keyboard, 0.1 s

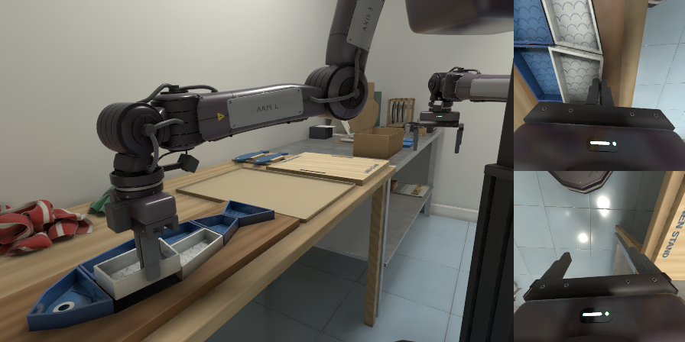R 590 205 1051, 0 100 0, -88 0 48, 110. L -164 253 422, 1 100 0, 71 -1 -70, 3. Base. Camera 314, -1 25 97, 100 3 0

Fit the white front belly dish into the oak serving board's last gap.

L> f2 x3
